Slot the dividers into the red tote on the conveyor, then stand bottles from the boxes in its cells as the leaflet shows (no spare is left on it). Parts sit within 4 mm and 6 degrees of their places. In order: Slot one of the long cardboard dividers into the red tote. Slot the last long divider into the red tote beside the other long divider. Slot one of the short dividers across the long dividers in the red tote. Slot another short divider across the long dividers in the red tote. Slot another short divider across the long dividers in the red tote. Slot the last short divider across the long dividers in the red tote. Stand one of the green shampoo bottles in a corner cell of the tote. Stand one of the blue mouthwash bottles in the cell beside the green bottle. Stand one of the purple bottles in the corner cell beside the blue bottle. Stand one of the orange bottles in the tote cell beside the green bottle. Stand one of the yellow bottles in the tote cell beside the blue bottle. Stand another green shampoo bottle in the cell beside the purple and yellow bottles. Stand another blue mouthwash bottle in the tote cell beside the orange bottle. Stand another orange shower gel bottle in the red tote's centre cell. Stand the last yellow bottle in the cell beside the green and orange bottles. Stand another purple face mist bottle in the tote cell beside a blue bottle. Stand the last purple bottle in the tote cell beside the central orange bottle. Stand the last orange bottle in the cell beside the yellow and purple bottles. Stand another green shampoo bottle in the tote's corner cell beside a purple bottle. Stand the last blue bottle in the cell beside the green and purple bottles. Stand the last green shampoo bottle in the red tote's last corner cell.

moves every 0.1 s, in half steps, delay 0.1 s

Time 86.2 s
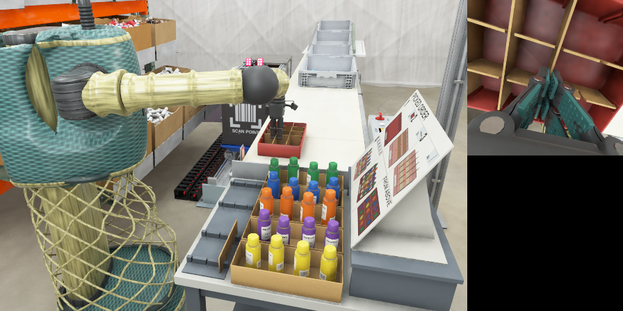C524 R544646621501600500474500403002e517564506

hold
hold
R500500500500500500500
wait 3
R500500500500500500520
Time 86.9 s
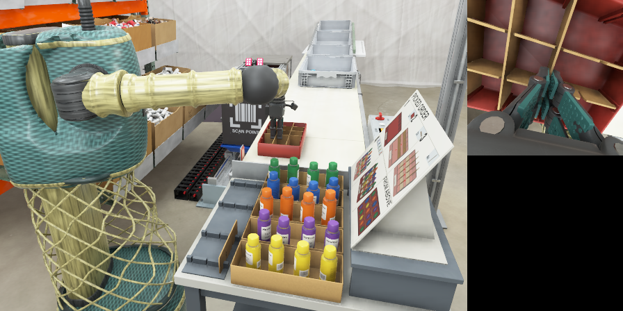C524 R544646621500600500474500403002e517564506

hold
hold
hold
hold
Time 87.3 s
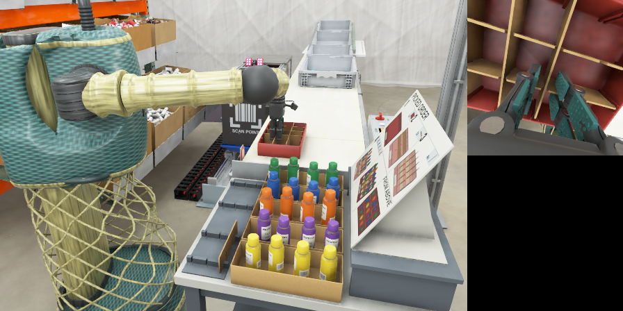C524 R544646621500600500474500403026e517564506

R499488501
R500472500
R497456494e499478493
R496448487e497474483
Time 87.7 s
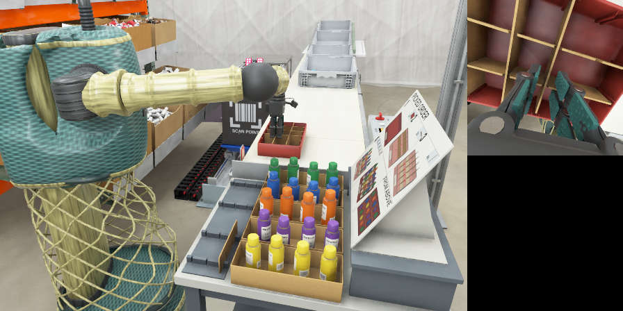C524 R544643621500600500474500403026e517562506

R490448470500498500500e496474467
R486452452500496500500e493472448
R480460429499490501500e488476426
R474462412499486501500e483474410
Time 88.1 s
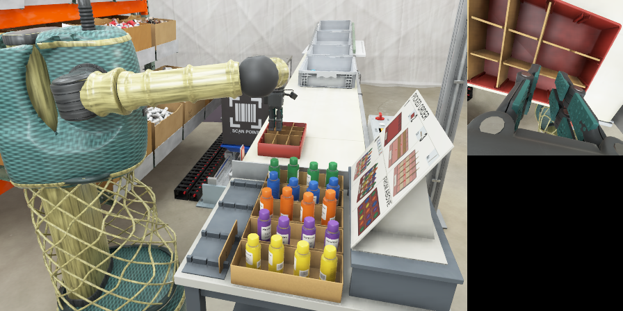C524 R541631613501600500476500403026e516556498

R470472403499480501500e478482402
R470476397500474500500e473486397
R470482397500472503500e469490395
R469486395500470503500e464496397
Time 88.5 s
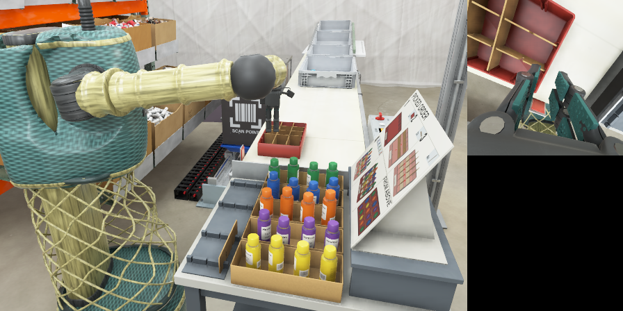C524 R536626591501600500492500400026e512552477

R469490395499470501500e459494397
R467492394499470501500e454498401
R470492394499470501500e450502403
R470494394499470501500e445502403
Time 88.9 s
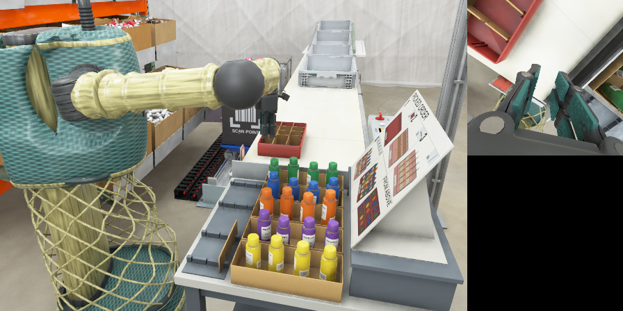C524 R529623568501600501515501401026e503551454

R470496394499470501500e439502403
R467498394499470501500e435506407
R467500394499470501500e429510407
R467500394499470501500e423510410
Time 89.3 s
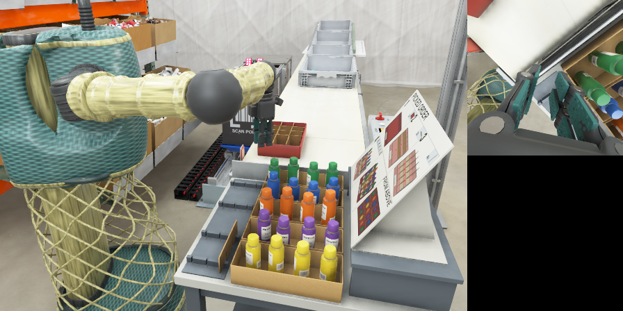C524 R523622545501600501536500407026e491551433

R470500394499470501500e419510414
R470502394499470501500e415514418
R469502393499470501500e408516420
R467502394499472501500e404516424
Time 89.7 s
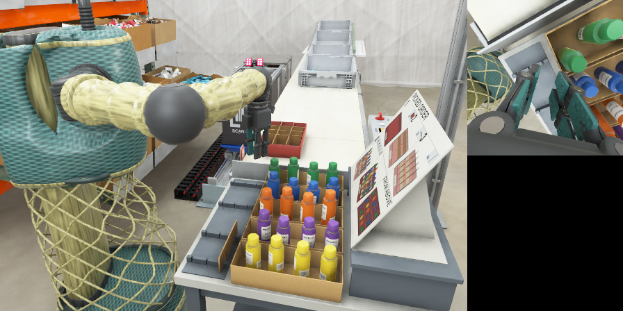C524 R517623522500600501556501417026e473554413

R469502395497472500500e402516431
R470504397497470500500e401516438
R469504395499470501500e395520441
R469504393499470501500e391524445
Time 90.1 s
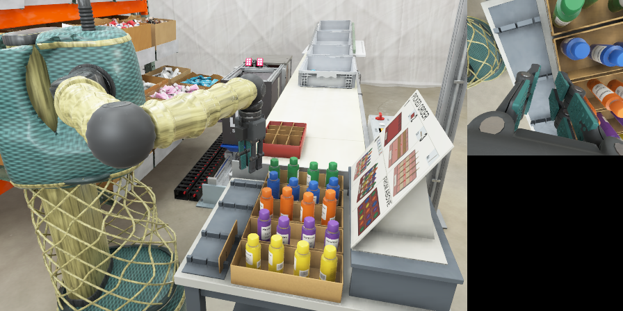C524 R510623499500600500573500432026e452558397

R469506395500470500500
R469508395500470500500
R469508395497472500500
R469510395497472500500
